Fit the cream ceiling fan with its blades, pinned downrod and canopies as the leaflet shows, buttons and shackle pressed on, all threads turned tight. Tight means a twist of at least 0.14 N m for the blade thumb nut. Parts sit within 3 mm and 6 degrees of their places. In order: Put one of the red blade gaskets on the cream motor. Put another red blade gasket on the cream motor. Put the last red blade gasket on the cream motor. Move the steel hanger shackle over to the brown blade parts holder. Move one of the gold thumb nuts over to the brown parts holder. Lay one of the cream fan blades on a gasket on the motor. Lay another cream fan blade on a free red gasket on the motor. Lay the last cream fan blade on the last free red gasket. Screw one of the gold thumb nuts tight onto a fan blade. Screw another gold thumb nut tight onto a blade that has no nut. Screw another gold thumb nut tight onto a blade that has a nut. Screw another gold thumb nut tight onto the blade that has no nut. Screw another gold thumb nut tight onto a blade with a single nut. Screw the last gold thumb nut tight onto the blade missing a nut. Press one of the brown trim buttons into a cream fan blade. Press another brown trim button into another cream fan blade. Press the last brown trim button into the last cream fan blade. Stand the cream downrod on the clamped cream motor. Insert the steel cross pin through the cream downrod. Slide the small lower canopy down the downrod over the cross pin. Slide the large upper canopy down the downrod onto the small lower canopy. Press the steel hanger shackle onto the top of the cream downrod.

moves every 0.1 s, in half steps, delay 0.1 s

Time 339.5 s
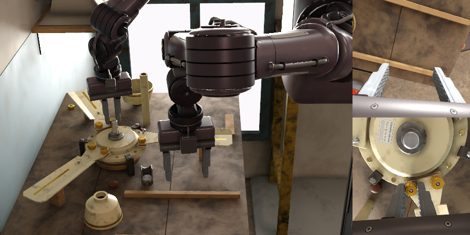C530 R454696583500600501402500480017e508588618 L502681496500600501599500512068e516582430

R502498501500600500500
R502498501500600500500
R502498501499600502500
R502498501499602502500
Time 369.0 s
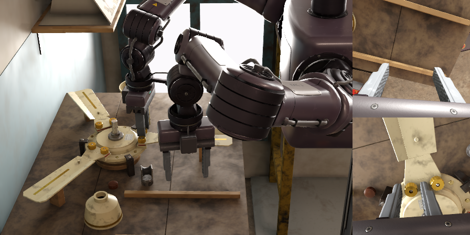C530 R475697569500600500479500402027e515607628 L502681496500600501599500512068e525598427

R502498501500424500500e503478490
R502500501498406499500
R502498501500400500500
R504498502500400500500
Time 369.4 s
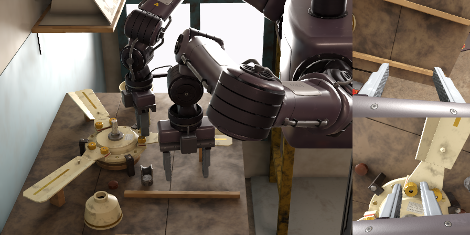C530 R475697569501600500533500405027e516602626 L503681496500600501599500512068e525598427

R504498502500398500500
R502500501500398500500
R503498499500400500500e501478485
R502498501500400500500
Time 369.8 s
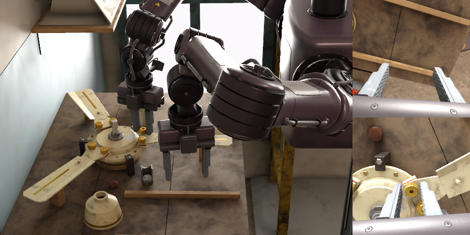C530 R475697569501600500593499464027e517599624 L502681496500600500599500512068e525598427

R502498501499398502500
R502500501500398500500
R502498501500400500500
R502498501500400500500e499500497
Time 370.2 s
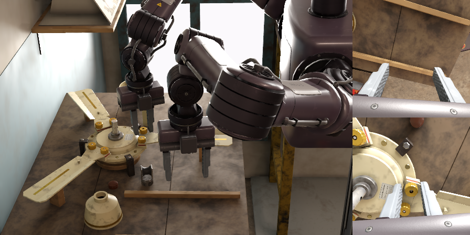C530 R475697569500600501591499541027e517594621 L502681496500600500599500512068e525598427

R502498501499400502500
R502500501500400500500e497504501
R502498501500398500500
R502500501500398500500e497506501
